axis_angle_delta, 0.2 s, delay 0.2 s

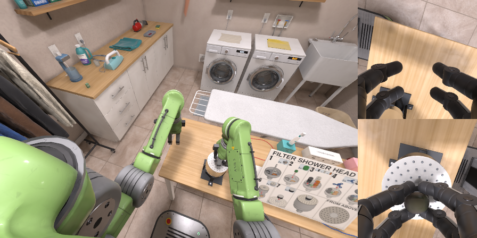R 427 -76 1038, 0 0 -100, -97 -25 0, 2, tips 19 -10 145, 18 9 145, -18 9 145, -18 -10 145. L 458 163 1073, 0 0 -100, 97 26 0, 37, tips 18 26 146, 18 -27 146, -18 -25 146, -18 25 146. Base. Camera 106 24 1681, 60 20 -77, 32 -95 0

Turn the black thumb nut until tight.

right position: 0.0 0.0 0.1; rotation: 0.00 0.00 -1.00 56.0; gripper: 0.0; thumb: 0.0 1.0 -0.5; index: 0.0 -1.7 -0.8; middle: 0.0 -1.7 -0.8; ring: 0.0 1.7 -0.8
left position: 0.0 0.0 0.0; gripper: 3.7; thumb: 0.0 0.0 0.0; index: 0.0 -0.1 0.0; middle: 0.0 0.0 0.0; ring: 0.0 0.0 0.0
base: 0.0 0.0 0.0
